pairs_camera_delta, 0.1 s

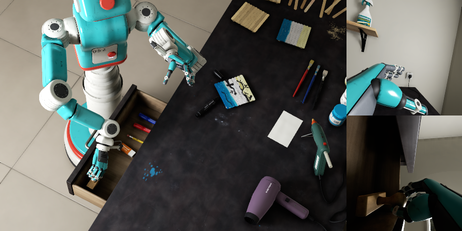R -258 197 1831, -53 72 46, 25 65 -72, 20, tips 10 15 83, 15 45 84, 2 44 84, -8 36 80, -19 38 72. L 12 -96 1605, -16 94 -31, -91 -2 41, 63, tips 10 8 81, 14 -69 82, 3 -70 83, -8 -70 80, -19 -69 68. Camera 1768, 6 -51 -86

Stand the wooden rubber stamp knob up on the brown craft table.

R: position x=+10 y=-18 z=-28 grip=-15 thumb thumb_x=+1 thumb_y=+10 thumb_z=-2 index index_x=+0 index_y=-6 index_z=-1 middle middle_x=+0 middle_y=-4 middle_z=-1 ring ring_x=+0 ring_y=+0 ring_z=+0 little little_x=+0 little_y=+0 little_z=+0 | L: position x=+0 y=+0 z=+0 rotation rx=+0.0 ry=+0.0 rz=+0.0
